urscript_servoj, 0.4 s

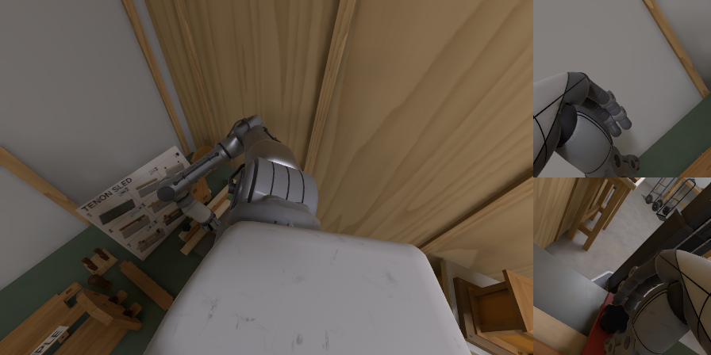R joints 23 72 -50 112 97 -89 -121, 362 -419 905, 0 1 -100, -93 37 0, 43, tips 14 21 134, 26 80 135, 7 80 135, -11 43 71. L joints 44 48 -40 118 38 -55 35, 692 118 1202, 33 -23 -91, -75 52 -41, 32, tips 15 -27 134, 25 -75 135, 7 -74 135, -11 -75 131. Torso joints 889. Base. Head -81 46. Camera 68 -81 1589, 11 -69 -72, -99 -16 0
servoj([0.3929, 1.2529, -0.8689, 1.9490, 1.6913, -1.5581, -2.1149]) # right
rq_move(150) # right
set_thumb([0.014, 0.021, 0.134]) # right
set_index([0.026, 0.080, 0.135]) # right
set_middle([0.007, 0.080, 0.135]) # right
set_ring([-0.011, 0.043, 0.071]) # right
servoj([0.7742, 0.8400, -0.6970, 2.0584, 0.6602, -0.9650, 0.6104]) # left
rq_move(177) # left
set_thumb([0.015, -0.027, 0.134]) # left
set_index([0.025, -0.075, 0.135]) # left
set_middle([0.007, -0.074, 0.135]) # left
set_ring([-0.011, -0.075, 0.131]) # left
set_torso([0.889])
set_base([0.000, 0.000, 0.0000])
set_head([-1.4151, 0.8001])

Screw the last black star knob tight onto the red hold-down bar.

servoj([0.4005, 1.2481, -0.8743, 1.9468, 1.6884, -1.5732, -2.1215]) # right
rq_move(219) # right
set_thumb([0.015, 0.027, 0.133]) # right
set_index([0.026, 0.074, 0.135]) # right
set_middle([0.007, 0.068, 0.135]) # right
servoj([0.7740, 0.8400, -0.6969, 2.0579, 0.6609, -0.9642, 0.6100]) # left
set_head([-1.4130, 0.8004])
